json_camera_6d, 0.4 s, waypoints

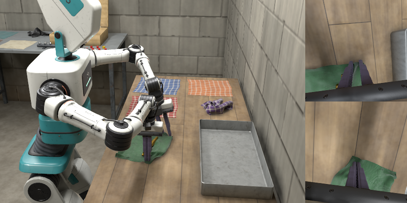R -22 240 1567, 0 91 41, -99 -4 9, 2. L 67 155 1749, 26 89 37, 96 -20 -20, 20. Base. Camera 876, 0 -91 -41
{"right": {"position": [-0.022, 0.240, 1.567], "rotation": [-0.103, 0.406, -0.908, -0.995, -0.040, 0.095], "gripper": 0.002}, "left": {"position": [0.067, 0.155, 1.749], "rotation": [0.103, -0.409, 0.907, 0.960, -0.197, -0.198], "gripper": 0.020}, "base": [0.000, 0.000, 0.000]}

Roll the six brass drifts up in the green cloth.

{"right": {"position": [-0.022, 0.240, 1.567], "rotation": [-0.103, 0.406, -0.908, -0.995, -0.042, 0.094], "gripper": 0.000}, "left": {"position": [0.066, 0.154, 1.751], "rotation": [0.099, -0.409, 0.907, 0.961, -0.199, -0.194], "gripper": 0.025}, "base": [0.000, 0.000, 0.000]}
